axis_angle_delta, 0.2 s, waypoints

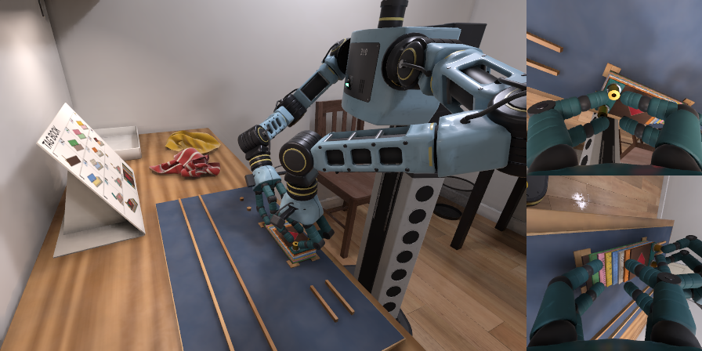R 364 218 43, -24 65 -72, -25 67 70, 28, tips 19 -23 131, 19 22 131, -19 22 131, -19 -23 131. L 323 326 47, -8 -8 -99, 70 -72 0, 12, tips 19 14 109, 19 -14 109, -19 -14 109, -19 14 109. Base. Camera 454 801 440, -8 -90 -43, -100 8 2

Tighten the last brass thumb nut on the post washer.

right position: -0.1 0.2 -0.3; rotation: 0.78 0.61 0.14 0.3; gripper: 3.2; thumb: -0.1 -0.3 0.1; index: 0.0 0.0 0.0; middle: 0.0 0.0 0.0; ring: 0.0 -0.3 0.0
left position: 1.0 -0.5 -0.1; rotation: 0.00 0.00 1.00 36.0; gripper: 1.2; thumb: 0.0 0.0 0.0; index: 0.0 0.0 0.0; middle: 0.0 0.0 0.0; ring: 0.0 -0.1 0.0
base: 0.0 0.0 0.0
